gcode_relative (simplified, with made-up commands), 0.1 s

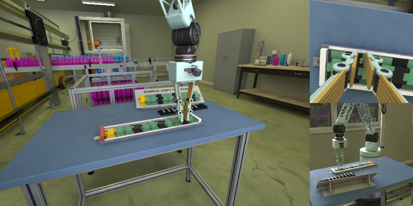R 396 -613 60, 0 0 -100, 0 100 0, 16. Camera -152 -304 324, 91 -29 -31, -31 -95 -3

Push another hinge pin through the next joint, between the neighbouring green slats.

G91 G1 X11.0 Y-11.3 Z1.1
